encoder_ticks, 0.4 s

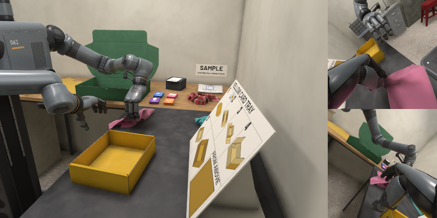R joints 31 82 -48 135 121 -29 -54, 405 -76 105, 5 41 -91, 12 90 42, 73, tips 17 2 123, 28 91 125, 6 92 124, -17 91 121. L joints 41 42 -40 103 86 -77 -45, 522 58 71, -1 0 -100, 11 99 0, 0, tips 17 -39 124, 24 -52 125, 6 -49 125, -13 -47 121. Torso joints 632. Base. Camera 803 -809 444, -15 92 -35, 99 16 1
2404,2986,1504,3579,3423,1719,1431,73,17,2,123,28,91,125,6,92,124,-17,91,121,2510,2527,1594,3221,3023,1176,1539,0,17,-39,124,24,-52,125,6,-49,125,-13,-47,121,632,0,0,2048

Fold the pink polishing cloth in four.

2403,2986,1504,3578,3424,1718,1430,73,17,2,123,28,91,124,6,92,124,-17,91,121,2536,2478,1569,3132,2997,1202,1518,0,19,-52,120,23,-44,122,6,-44,123,-13,-47,121,632,0,0,2048
